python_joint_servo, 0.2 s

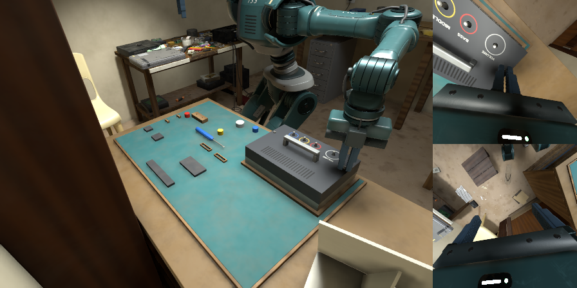R joints 139 52 -109 114 -55 97 -121, 357 -215 307, 0 0 -100, 0 100 0, 110. L joints 88 122 -92 85 -88 86 -167, 134 699 89, 1 0 -100, -76 65 -1, 6. Torso joints 358. Base. Camera 501 1058 477, -16 -80 -58, -97 24 -6
right.servo_j([2.428, 0.901, -1.905, 1.981, -0.961, 1.699, -2.111])
right.gripper.move(0.110)
left.servo_j([1.532, 2.123, -1.609, 1.481, -1.540, 1.495, -2.922])
left.gripper.move(0.006)
torso.move(0.358)
base.move(0.000, 0.000, 0.000)

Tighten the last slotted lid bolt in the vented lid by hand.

right.servo_j([2.428, 0.902, -1.906, 1.982, -0.961, 1.699, -2.111])
left.servo_j([1.531, 2.124, -1.606, 1.482, -1.541, 1.497, -2.919])
left.gripper.move(0.000)
